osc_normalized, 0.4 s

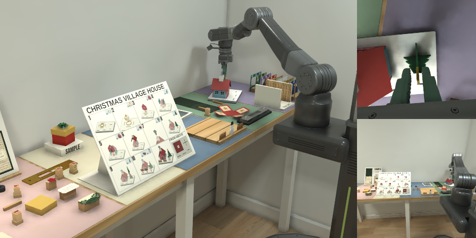R 709 -343 956, -1 0 -100, 37 -93 0, 16. Base. Camera -585 1718 1580, 58 -74 -34, -78 -62 2

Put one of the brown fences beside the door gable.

[-0.045, 0.055, 0.306, 0.003, 0.001, -0.230, 0.71, 0.000, 0.000, 0.000]
